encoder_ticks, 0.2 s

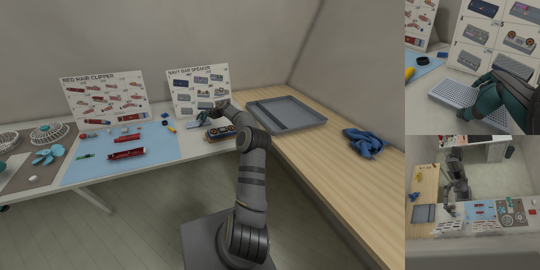R joints 31 52 27 62 30 43 -25, 665 -22 15, 0 59 -81, 100 1 0, 35, tips 13 7 104, 13 72 105, 5 36 56. Torso joints 353. Base. Head -16 44. Camera 19 136 549, 69 -20 -70, -27 -96 0
2397,2635,2350,2758,2387,2538,1769,35,13,7,104,13,72,105,5,36,56,353,0,0,2048,1867,2550

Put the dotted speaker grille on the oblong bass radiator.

2400,2629,2349,2757,2387,2546,1772,20,14,23,103,14,55,104,5,36,55,353,0,0,2048,1867,2550
